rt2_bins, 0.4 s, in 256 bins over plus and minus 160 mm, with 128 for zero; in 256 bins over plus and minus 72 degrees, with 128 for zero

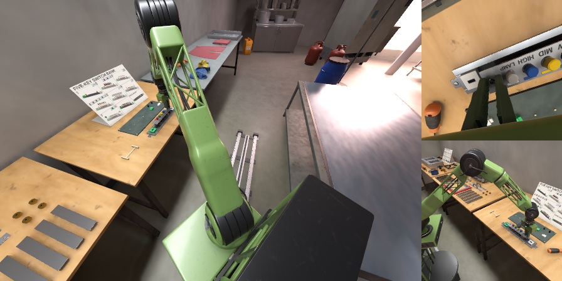R 893 -233 45, 0 0 -100, -37 93 0, 13. Base. Camera -1 141 676, 50 -46 -74, -68 -74 0

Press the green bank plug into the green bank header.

0 138 134 143 135 131 143 222 128 128 128
